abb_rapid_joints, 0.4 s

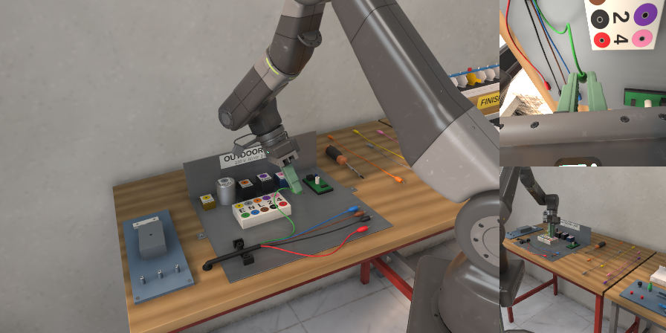R joints 20 50 80 -6 73 -61, 459 -242 861, -41 4 -91, 62 -72 -31, 11. Torso joints 438. Base. Camera 168 496 1333, 43 -78 -46, -89 -44 -10
MoveAbsJ [20.3,50.3,80.1,-6.3,73.3,-60.7], vmax, fine, tool0;
g_MoveTo 10.6;
Set_torso [437.8];
Set_base [0.0,0.0,0.0];

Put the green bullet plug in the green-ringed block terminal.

MoveAbsJ [24.7,46.4,77.0,25.5,67.0,-82.0], vmax, fine, tool0;
g_MoveTo 0.0;
Set_base [-0.1,0.0,0.0];
